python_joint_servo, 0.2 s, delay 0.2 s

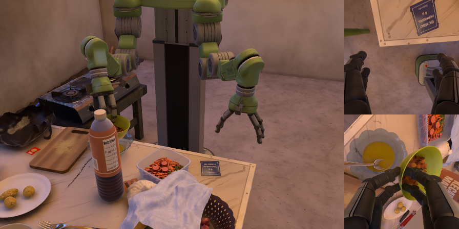R joints -14 37 53 39 146 128 102, 690 4 153, 37 29 -88, 54 71 46, 0, tips 19 -7 146, 18 7 146, -18 7 146, -18 -7 146. L joints 29 35 70 13 74 -161 128, 560 448 111, 2 -3 -100, -10 -99 3, 126, tips 18 74 147, 18 -74 147, -18 -74 147, -18 74 147. Torso joints 528. Camera 1561 571 746, -81 -30 -49, -34 94 -2
right.servo_j([-0.242, 0.640, 0.920, 0.688, 2.546, 2.234, 1.784])
right.gripper.move(0.000)
right.move_thumb(0.019, -0.007, 0.146)
right.move_index(0.018, 0.007, 0.146)
right.move_middle(-0.018, 0.007, 0.146)
right.move_ring(-0.018, -0.007, 0.146)
left.servo_j([0.500, 0.612, 1.215, 0.230, 1.290, -2.808, 2.240])
left.gripper.move(0.126)
left.move_thumb(0.018, 0.074, 0.147)
left.move_index(0.018, -0.074, 0.147)
left.move_middle(-0.018, -0.074, 0.147)
left.move_ring(-0.018, 0.074, 0.147)
torso.move(0.528)

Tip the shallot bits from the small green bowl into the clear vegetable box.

right.servo_j([-0.398, 0.929, 0.688, 0.505, 2.442, 2.056, 1.723])
right.move_thumb(0.018, 0.005, 0.140)
right.move_index(0.018, -0.010, 0.137)
right.move_middle(-0.018, -0.011, 0.136)
right.move_ring(-0.018, 0.010, 0.136)
left.servo_j([0.500, 0.609, 1.221, 0.228, 1.291, -2.809, 2.241])
